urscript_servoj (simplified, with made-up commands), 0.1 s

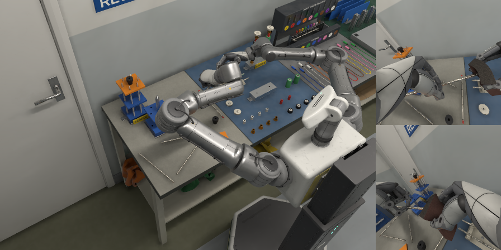R joints 73 58 -58 109 102 -33 56, 648 -10 201, -32 78 -54, 92 40 2, 36, tips 13 20 135, 25 73 136, 7 71 136, -11 78 132. L joints 106 61 -85 131 70 -86 130, 600 100 214, 14 -24 -96, -86 -50 0, 0, tips 18 -43 123, 20 -59 124, 7 -48 68, -11 -47 60. Torso joints 562. Base. Camera -315 826 1362, 52 -34 -78, -54 -84 1
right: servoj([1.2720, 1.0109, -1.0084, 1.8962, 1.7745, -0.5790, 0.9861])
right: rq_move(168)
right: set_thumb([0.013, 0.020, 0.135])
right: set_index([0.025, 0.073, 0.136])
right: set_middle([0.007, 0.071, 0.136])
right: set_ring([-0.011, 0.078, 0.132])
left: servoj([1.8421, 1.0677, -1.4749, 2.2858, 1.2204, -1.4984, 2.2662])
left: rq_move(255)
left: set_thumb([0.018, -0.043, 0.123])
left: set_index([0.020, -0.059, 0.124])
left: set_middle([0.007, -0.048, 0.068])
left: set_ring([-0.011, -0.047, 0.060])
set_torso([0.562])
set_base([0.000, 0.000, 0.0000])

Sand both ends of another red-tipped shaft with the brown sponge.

right: servoj([1.2829, 0.9637, -0.9880, 1.8128, 1.8223, -0.6280, 0.9199])
right: rq_move(204)
right: set_thumb([0.015, 0.028, 0.135])
right: set_index([0.025, 0.069, 0.135])
right: set_middle([0.007, 0.068, 0.135])
right: set_ring([-0.012, 0.076, 0.131])
left: servoj([1.8410, 1.0668, -1.4756, 2.2823, 1.2193, -1.4979, 2.2658])
left: set_thumb([0.020, -0.071, 0.107])
left: set_index([0.026, -0.033, 0.104])
left: set_middle([0.007, -0.049, 0.068])
